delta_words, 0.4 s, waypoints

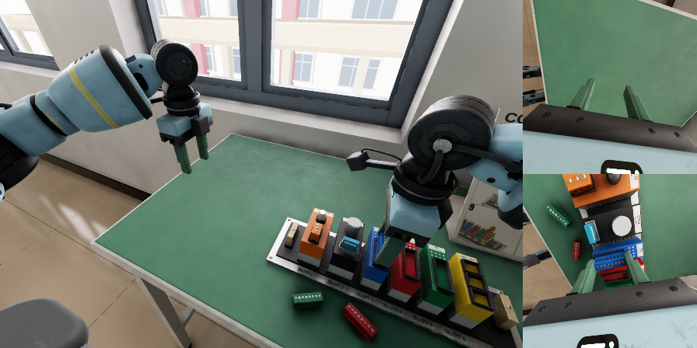R 209 322 231, -2 100 0, 44 1 90, 51. L -154 289 435, 0 100 1, 43 -1 90, 53. Base. Camera 436, 0 60 80, 100 0 0

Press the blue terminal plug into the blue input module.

R down 12 near 1 tipaway 0 close 10 L right 0
